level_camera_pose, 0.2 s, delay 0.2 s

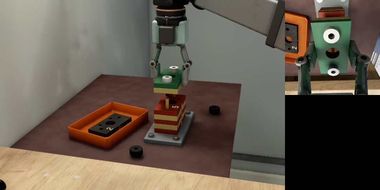R 57 272 798, 0 100 0, 96 0 -28, 53. Base. Camera 399, -1 36 93, 100 3 0
R514568449500600500596500472053 B500500500

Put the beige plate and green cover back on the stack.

R514571450500600500596500472039
